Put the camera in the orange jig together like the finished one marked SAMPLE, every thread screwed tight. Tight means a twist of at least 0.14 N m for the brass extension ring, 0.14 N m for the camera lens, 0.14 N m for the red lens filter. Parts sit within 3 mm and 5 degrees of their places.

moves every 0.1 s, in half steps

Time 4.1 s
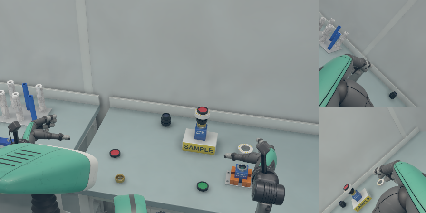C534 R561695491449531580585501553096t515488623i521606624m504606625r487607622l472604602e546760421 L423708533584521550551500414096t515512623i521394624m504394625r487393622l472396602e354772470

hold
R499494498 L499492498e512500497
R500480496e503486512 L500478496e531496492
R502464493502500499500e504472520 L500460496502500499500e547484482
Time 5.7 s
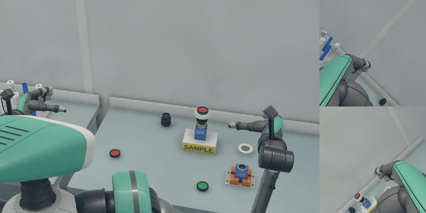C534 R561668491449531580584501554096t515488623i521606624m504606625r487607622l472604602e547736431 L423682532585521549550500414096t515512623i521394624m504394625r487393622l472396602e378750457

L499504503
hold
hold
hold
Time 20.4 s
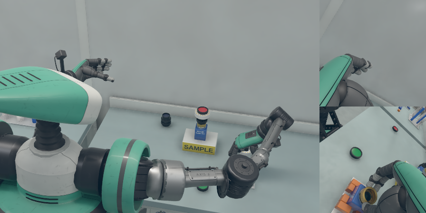C534 R575755546501600500402501518027t515526624i524568625m506567625r490543556l478542551e555706476 L460682578597521516516500401096t515512623i521394624m504394625r487393622l472396602e391751524

R501502501500548500500t500506498i499496499m500497499e512486445
R501500501501580499500t500504499i499497499m500498499r500500501
R503498500501606499500i499498500m500499500r500499502l500499502
R501496501501618499500t500507499i499496499m500498500
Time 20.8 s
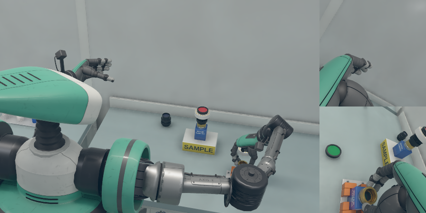C534 R575755546501600498428502569028t515525624i524568626m506568625r490542558l478541552e558700460 L460682578597521516516500401096t515512623i521394624m504394625r487393622l472396602e391751524

R501496501503616500500t501509498i499495499m500496499l501500501
R501496501504606499500r500501499l501500499
R501498501503596497500t501507499m500497499
R500496503503588497500t501506499i499496499l500500499
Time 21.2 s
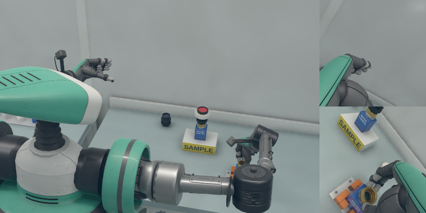C534 R575755545500600498484502599027t515525624i524568625m506567625r490543557l479541552e557686445 L460682578597521516516500401096t515512623i521394624m504394625r487393622l472396602e391751524

R500496503503582500500e493470477
R500496503503580500500t501506499m500498499
R500496503503580500500t501505499i500497499r500499501l500500501
R500498503501586499500
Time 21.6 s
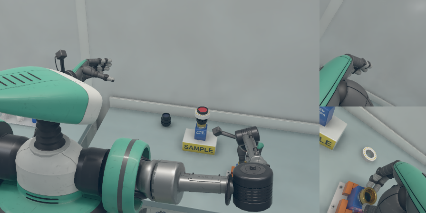C534 R574755545499600499545502590028t514524624i524567625m506567625r490542558l478541552e556682442 L460682578597521516516500401096t515512623i521394624m504394625r487393622l472396602e391751524

R500498503501592499500t502506499
R501498504503604497500t502508498
R500498503501614499500t503510498i499497499m500497499r500500499
R501498501501620499500r499501499l500500499
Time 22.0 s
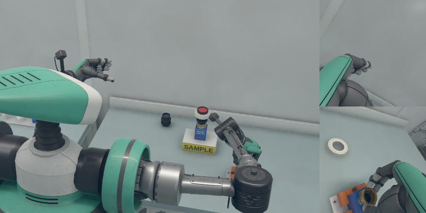C534 R574755546498600500593501538028t514524624i524567625m506567625r490542558l478541552e558691449 L460682578597521516516500401096t515512623i521394624m504394625r487393622l472396602e391751524

R501500501500620500500
R500500503499600499500t501504500i500499500m500499500r500500499
R499500501497574500500t500499500i500501500m500501500r501499501l500500501e487556569
R499500501497542500500i500502500m500501500
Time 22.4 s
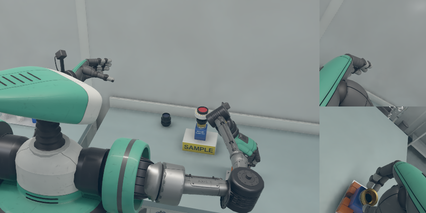C534 R575754546499600501597501477030t513522624i524567625m506568625r490542558l478541552e557707464 L460682578597521516516500401096t515512623i521394624m504394625r487393622l472396602e391751524

Rt501498500i500503500m500502500
Rt501498500i500503500m500502500
Rt500496500i500505501m500505500
Rt501497500i500505501m500505500r500499503l501498503
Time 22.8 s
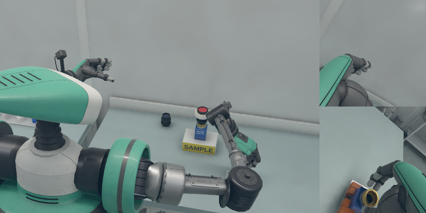C534 R575754546499600501597501474038t513520624i524572625m506572625r491542558l478541553e556708467 L460682578597521516516500401096t515512623i521394624m504394625r487393622l472396602e391751524

R499500499i500504500m500504500r500497503l501499503
Rr500498504l500500502
R500500497l500500502
Rt501500500r500500502
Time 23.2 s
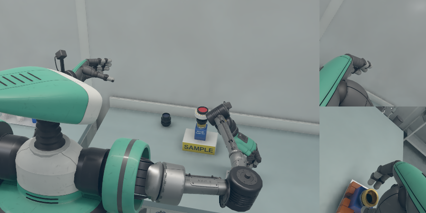C534 R575755546499600500597501474041t514519624i524575625m506575625r491539563l478540556e556708467 L460682578597521516516500401096t515512623i521394624m504394625r487393622l472396602e391751524

Rr500500502l500500502
Rl500500502
Rr499501502l501499502
Rl501499502
R499500499500494500500
R497500500500476500500
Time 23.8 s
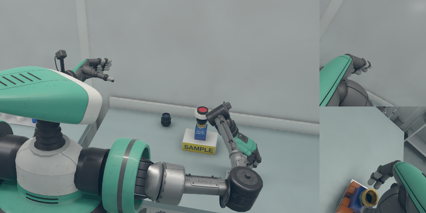C534 R574755546499600500597501477041t515519624i524575625m506575625r490540566l479539560e557708466 L460682578597521516516500401096t515512623i521394624m504394625r487393622l472396602e391751524

R496498498500450500500
R497498497500416500500
R497498497500392500500
R499498496499380501500
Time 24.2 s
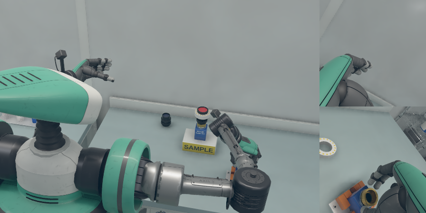C534 R574755546499600500597501525041t515519624i524575625m506575625r490540566l479539560e558697454 L460682578597521516516500401096t515512623i521394624m504394625r487393622l472396602e391751524

R497498497499382501500
R500498497500392500500
R500498500501402501500
R503498500501412501500e492476480
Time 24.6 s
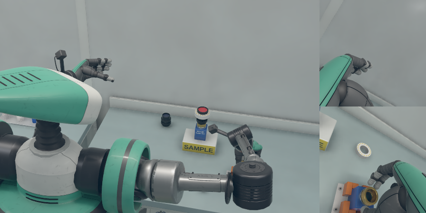C534 R573755545500600498546502589041t515519624i524575625m506575625r490540566l479539560e556681443 L460682578597521516516500401096t515512623i521394624m504394625r487393622l472396602e391751524

R504498499501420501500
R504498499501424501500
R504498499501422501500
R503498503501418501500
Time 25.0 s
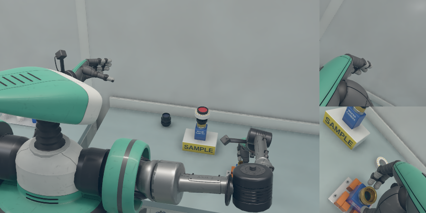C534 R574755545500600499494501600041t515519624i524575625m506575625r490540566l479539560e556682443 L460682578597521516516500401096t515512623i521394624m504394625r487393622l472396602e391751524

R501500501501414501500
R500500503499404501500
R500500500499392501500t500501500m500499500
R499500501499382501500t500505500i500496500m500495500
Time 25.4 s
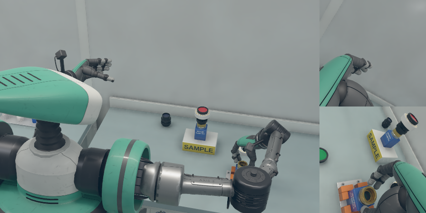C534 R575755545500600500432500574040t515519624i524575625m506574625r490540566l479539560e558694452 L460682578597521516516500401096t515512623i521394624m504394625r487393622l472396602e391751524

R500502500499380501500
R499502501499400501500t500505500i500496500m500495500e483550618
R497500500497428500500t500504500i500496500m500497500
R499498499497472500500t500506499i500498500m500497499l500500499
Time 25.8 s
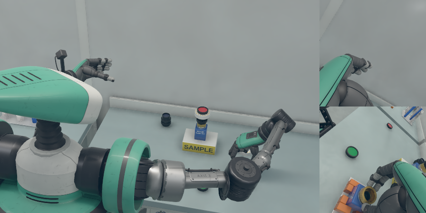C534 R575755546499600502403499524030t515524624i524570625m506569625r490540566l479539560e556705473 L460682579597521516516500401096t515512623i521394624m504394625r487393622l472396602e391751524

R500500497496514498500t501517495i499492498m500492497r500501498l500500498
R503500497499560499500t502522493i499490497m500490496r500500497l501500497
R503500497500594497500t502518495i499491498m499491497r500500497
R500498497501614499500t502518495i499491498m499490497r500500497l501501497
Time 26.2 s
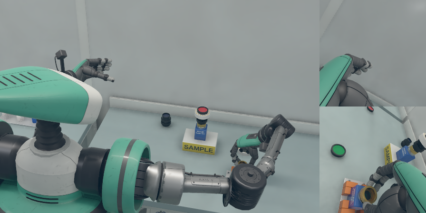C534 R575755545500600500421500561026t515527624i524569625m506567625r490540563l479539557e558702463 L460682578597521516516500401096t515512623i521394624m504394625r487393622l472396602e391751524

R499496499501620499500t502516495m499491497r500500497
R499498499501612499500t502515496i499492498m500492498r500500497l500500498
R499498499503600497500t502513497i499494499m500494498r500501497l500500498e490426439
R499498499503590497500t502512497l500500498
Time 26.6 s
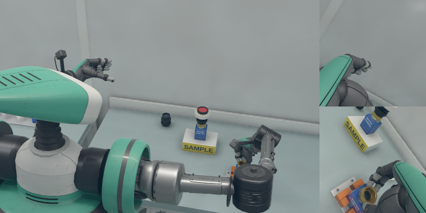C534 R574755545501600499483501598027t514526624i524568625m506567625r490541559l479540554e557686445 L460682578597521516516500401096t515512623i521394624m504394625r487393622l472396602e391751524

R497498500504582499500t502511498i499495499m500495499r500501497l500501498
R497498500503576500500t502509498i499496499m500496499l500501498
R497498503501572499500t502508498r500501498
R497498503501576499500t502507499i499497500m500497499l500501499
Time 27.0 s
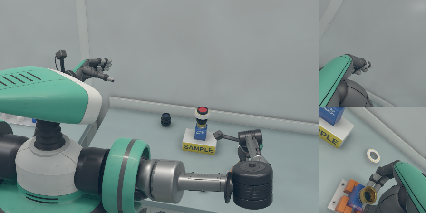C534 R574755545500600499535501594027t514525624i524568625m506567625r490542556l478541551e556679442 L460682578597521516516500401096t515512623i521394624m504394625r487393622l472396602e391751524

R497498503501584499500r500502499
R497498503501590499500
R497500503501602499500t502506498
R498500504501612499500t503505499i500498499m500498499r500499501l501500501
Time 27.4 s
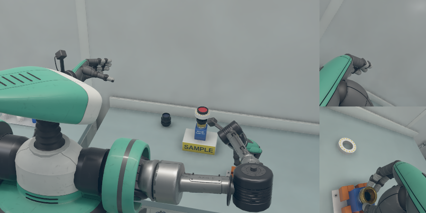C534 R574755545499600500584501554028t514525624i524568625m506567625r490543556l478542551e557685446 L460682578597521516516500401096t515512623i521394624m504394625r487393622l472396602e391751524

R497502506501620499500t503504499i500499499m500499499r500499503l501499502
R496502504500618497500t503506499
R494502503499598499500t503510498i499496499m500496499
R496502501499566499500t502509498r499500500
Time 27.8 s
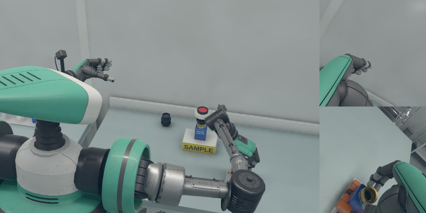C534 R574755545500600501599500484028t515526624i524569625m506568625r490542559l479541553e557706462 L460682578597521516516500401096t515512623i521394624m504394625r487393622l472396602e391751524

R499500501497520500500t501503500i500498500m500498500r500500499
R499500501497476500500t500498500i501500500m500501500
R500500500497432500500t500497500i500501500
R500498500500400500500t500497500i500502500m500502500
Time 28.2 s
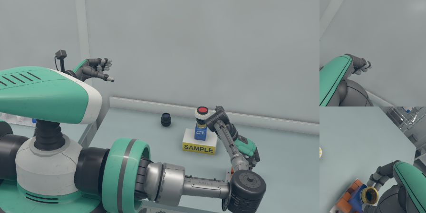C534 R574755546500600499600500499031t515524624i524570625m506570625r490542558l479541553e557705460 L460682578597521516516500401096t515512623i521394624m504394625r487393622l472396602e391751524

R501496499500384500500t500497500i500503500m500502500
R500496497499380501500t500496500i500504500m500504500e495382423
R500496497499390501500i500502500
R501496499501400501500t500497500i500501500r500499502l500500502
